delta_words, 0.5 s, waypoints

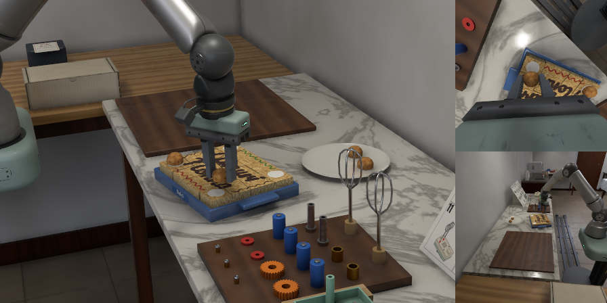R -38 564 1253, 2 100 4, -86 -1 52, 33. Base. Camera 1441, -2 38 92, 100 5 0

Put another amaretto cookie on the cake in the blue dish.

R left 11 down 4 near 7 ccw 1 close 1 B500500500
